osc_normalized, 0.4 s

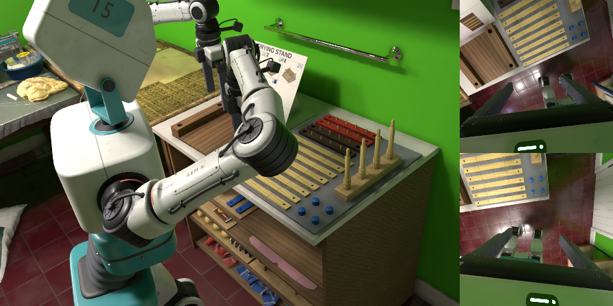R 363 -81 318, 0 0 -100, 0 -100 0, 128. L 388 208 335, 0 0 -100, 0 -100 0, 128. Base. Camera 60 -920 923, 24 79 -56, 92 -36 -13

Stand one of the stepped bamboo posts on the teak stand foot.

[-0.005, -0.001, -0.001, 0.000, 0.000, 0.000, -1.00, 0.003, -0.001, 0.000, 0.000, 0.000, 0.000, -1.00, 0.256, -0.030, -0.357]
